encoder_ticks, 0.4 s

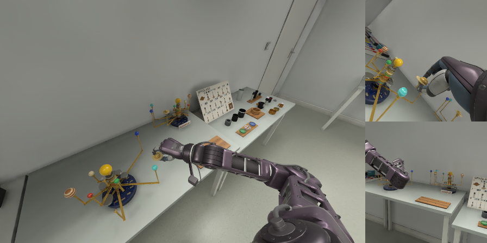R joints 23 58 -37 138 36 -30 26, 425 -56 246, 44 50 -75, 50 55 67, 10, tips 13 23 104, 13 54 105, 6 38 52, -8 36 47, -19 35 43. Torso joints 705. Base. Camera 130 -35 638, 72 -29 -63, -38 -93 0
2306,2703,1631,3618,2458,1712,2346,10,13,23,104,13,54,105,6,38,52,-8,36,47,-19,35,43,705,0,0,2048

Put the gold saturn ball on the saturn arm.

2415,2676,1534,3631,2553,1708,2280,0,14,40,99,16,39,99,6,38,52,-8,36,47,-18,35,42,705,0,0,2048
